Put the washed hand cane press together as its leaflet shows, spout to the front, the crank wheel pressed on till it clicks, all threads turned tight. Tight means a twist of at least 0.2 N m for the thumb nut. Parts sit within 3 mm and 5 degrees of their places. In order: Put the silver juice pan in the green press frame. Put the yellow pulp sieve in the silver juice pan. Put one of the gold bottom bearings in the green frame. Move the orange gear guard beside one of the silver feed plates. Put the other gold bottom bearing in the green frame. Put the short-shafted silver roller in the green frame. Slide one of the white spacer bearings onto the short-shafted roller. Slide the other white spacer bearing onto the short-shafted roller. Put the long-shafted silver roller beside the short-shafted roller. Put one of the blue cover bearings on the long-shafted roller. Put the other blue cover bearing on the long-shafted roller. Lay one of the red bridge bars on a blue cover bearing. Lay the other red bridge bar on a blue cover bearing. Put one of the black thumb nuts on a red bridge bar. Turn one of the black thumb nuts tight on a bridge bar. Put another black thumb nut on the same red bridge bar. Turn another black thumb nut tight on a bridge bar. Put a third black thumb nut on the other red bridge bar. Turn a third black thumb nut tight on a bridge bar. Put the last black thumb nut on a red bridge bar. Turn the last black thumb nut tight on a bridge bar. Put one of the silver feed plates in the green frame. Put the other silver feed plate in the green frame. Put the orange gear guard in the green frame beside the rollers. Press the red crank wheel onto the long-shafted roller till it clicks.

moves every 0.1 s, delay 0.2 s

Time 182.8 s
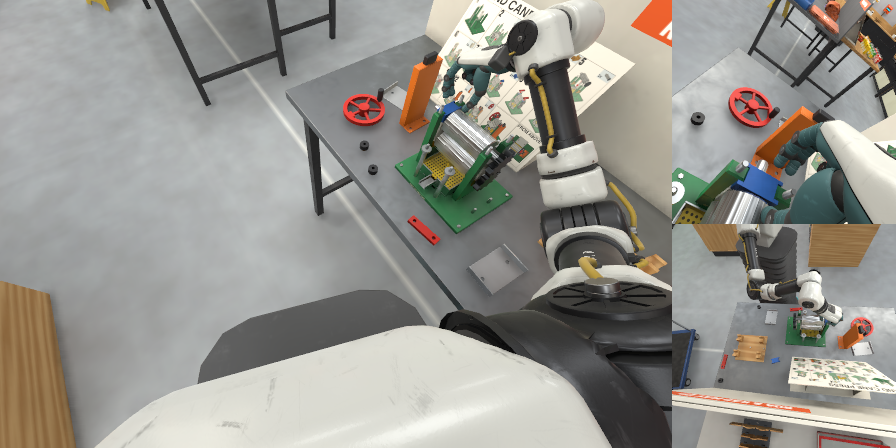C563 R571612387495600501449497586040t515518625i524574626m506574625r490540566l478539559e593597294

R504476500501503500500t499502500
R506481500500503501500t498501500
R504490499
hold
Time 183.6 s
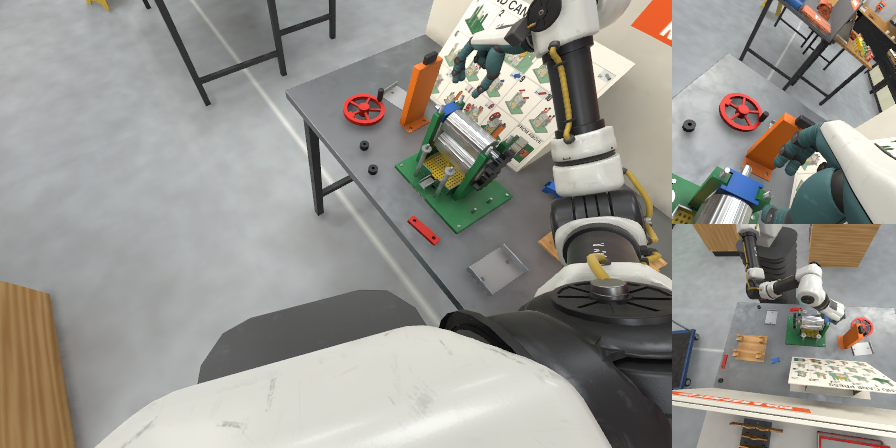C563 R573602387494600501451496587039t515520625i524574626m506574625r490540566l478539559e595593296

B481488499
B474483499
B469480499
B465478499
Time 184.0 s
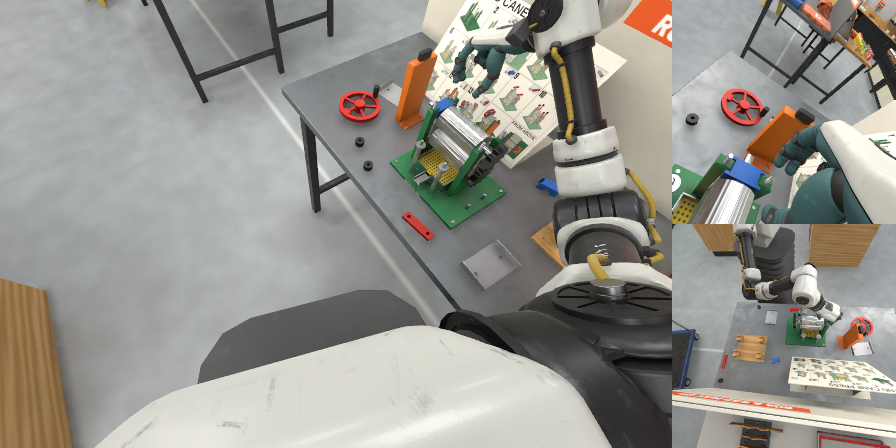C563 R573602387495600501451496587039t515520625i524574626m506574625r490540566l478539559e596592296

B464477499
B465477499
B468479499
B473482499
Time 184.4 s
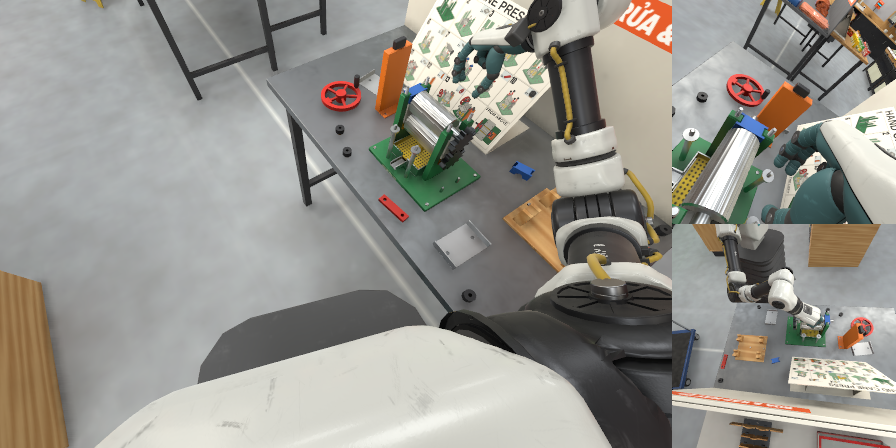C563 R573602387494600501451496587039t515520625i524574626m506574625r490540566l478539559e593592298

B480487499
B488493499
R496499502500500499500
hold
